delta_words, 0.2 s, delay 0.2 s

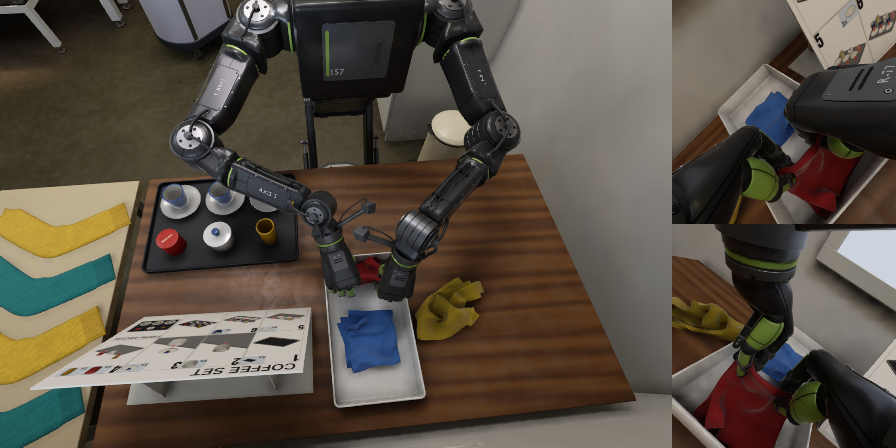R 47 733 201, 18 98 -8, 28 -13 -95, 0, tips 15 37 125, 23 49 125, 5 50 126, -12 47 122, -28 49 110. L 116 733 207, -5 95 31, 16 -30 94, 0, tips 17 -37 124, 23 -51 126, 4 -49 125, -12 -47 121, -28 -49 109. Base. Camera 802, 1 90 44, 100 -1 0

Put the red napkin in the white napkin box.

R down 3 near 4 tipaway 0t503524490i497488495m500494497r500501500l500500500 L down 3 near 4 tipaway 0t500480492i497512495m500506497r500500500l500500500 B500500500
